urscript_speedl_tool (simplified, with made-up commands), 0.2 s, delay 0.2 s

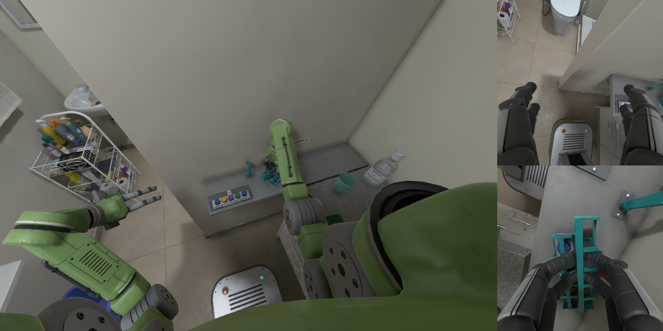R 123 657 469, 1 100 0, -66 1 75, 0, tips 18 -5 146, 18 6 147, -18 5 146, -18 -4 146. L -391 547 246, 9 80 59, 88 -34 33, 126, tips 18 74 147, 18 -74 147, -18 -74 147, -18 74 147. Base. Head -16 53. Camera 1624, 0 80 60, 100 0 0

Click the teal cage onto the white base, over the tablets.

right: speedl(in_tool([0.001, 0.001, -0.074, 0.00, 0.00, 0.00]), a=5)
right: rq_move(255)
right: set_thumb([0.000, 0.000, 0.000])
right: set_index([0.000, 0.000, 0.000])
right: set_middle([0.000, 0.000, 0.000])
right: set_ring([0.000, 0.000, 0.000])
left: speedl(in_tool([0.000, 0.000, 0.000, 0.00, 0.00, 0.00]), a=5)
left: rq_move(0)
left: set_thumb([0.000, 0.000, 0.000])
left: set_index([0.000, 0.000, 0.000])
left: set_middle([0.000, 0.000, 0.000])
left: set_ring([0.000, 0.000, 0.000])
set_base([0.000, 0.000, 0.00])
set_head([0.00, 0.00])
